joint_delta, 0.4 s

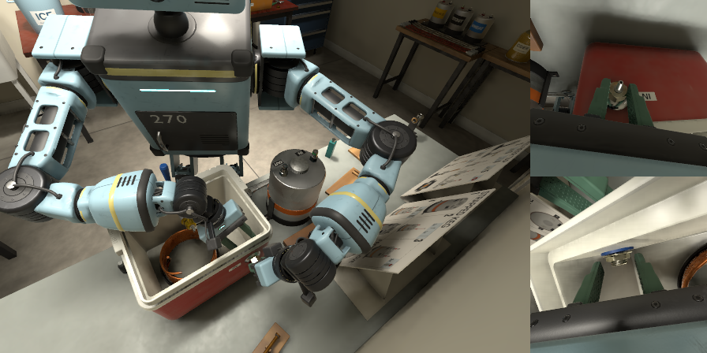R joints 94 9 -94 104 60 -56 77, 388 148 902, 12 55 -83, 42 -79 -46, 45. L joints 103 45 -99 91 118 -75 -115, 451 184 902, -35 -41 -84, 48 -85 21, 25. Torso joints 456. Base. Camera 703 146 1542, -64 9 -76, 7 100 6

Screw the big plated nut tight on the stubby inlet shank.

R552424465476487378526500 L542297407311500256646487 T501 B500500500
